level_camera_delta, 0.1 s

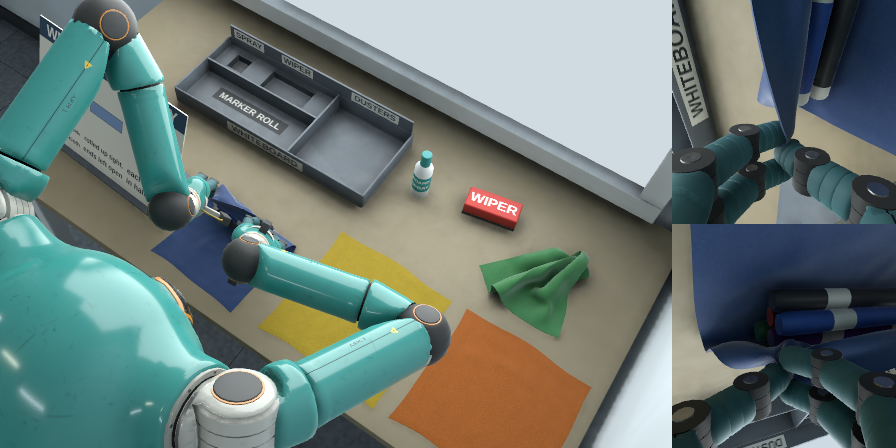R -101 1197 725, 7 74 67, -88 -27 39, 0, tips 0 -5 144, 12 6 145, -12 4 146. L -226 1191 806, 7 76 65, -49 59 -64, 0, tips 0 3 145, 12 -5 148, -12 0 146. Base. Camera 1264, 2 85 53, 100 -3 0

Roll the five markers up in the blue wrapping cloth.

R493509493505502493500t500523485i500481490m500481490 L493512494504501495500t500475484i500523487m500519490 B500500500
